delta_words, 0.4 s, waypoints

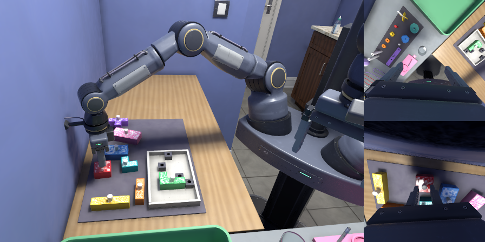R -218 561 592, 0 100 0, -35 0 94, 28. L 290 293 333, 0 100 0, -71 0 70, 110. Base. Camera 627, 4 56 83, 100 -7 0

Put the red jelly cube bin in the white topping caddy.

R left 1 down 17 tipaway 0 L right 0 tipaway 0 B500500500
